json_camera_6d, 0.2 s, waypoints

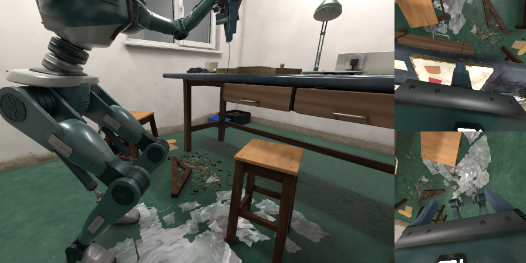R 105 -309 580, -1 95 31, -10 30 -95, 110. L 156 -458 923, 16 89 42, -59 -26 77, 0. Camera 768, 1 -95 -31
{"right": {"position": [0.105, -0.309, 0.580], "rotation": [0.995, 0.037, -0.090, -0.097, 0.303, -0.948], "gripper": 0.110}, "left": {"position": [0.156, -0.458, 0.923], "rotation": [-0.795, 0.369, -0.482, -0.586, -0.260, 0.767], "gripper": 0.000}}

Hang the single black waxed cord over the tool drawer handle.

{"right": {"position": [0.106, -0.308, 0.580], "rotation": [0.995, 0.038, -0.090, -0.097, 0.303, -0.948], "gripper": 0.110}, "left": {"position": [0.191, -0.455, 0.894], "rotation": [-0.776, 0.379, -0.504, -0.611, -0.253, 0.750], "gripper": 0.000}}
